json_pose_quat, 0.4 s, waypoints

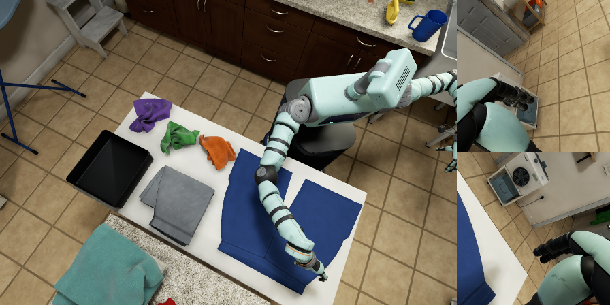R 709 -300 991, 21 -15 -97, 57 82 0, 81, tips 13 -10 103, 18 89 104, 3 90 105. L 365 405 961, 0 0 -100, -100 0 0, 81, tips 13 10 103, 18 -89 104, 3 -89 105. Base. Camera 623 -590 2014, -37 6 -93, 14 99 1
{"right": {"position": [0.709, -0.300, 0.991], "rotation": [0.123, 0.297, 0.946, -0.041], "gripper": 0.081, "thumb": [0.013, -0.010, 0.103], "index": [0.018, 0.089, 0.104], "middle": [0.003, 0.090, 0.105]}, "left": {"position": [0.365, 0.405, 0.961], "rotation": [0.002, 0.707, -0.707, 0.000], "gripper": 0.081, "thumb": [0.013, 0.010, 0.103], "index": [0.018, -0.089, 0.104], "middle": [0.003, -0.089, 0.105]}, "base": [0.000, 0.000, 0.000]}

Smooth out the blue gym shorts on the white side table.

{"right": {"position": [0.707, -0.300, 0.991], "rotation": [0.124, 0.297, 0.946, -0.040]}, "left": {"position": [0.364, 0.405, 0.962], "rotation": [0.001, 0.707, -0.707, 0.000]}, "base": [0.018, 0.012, 0.000]}
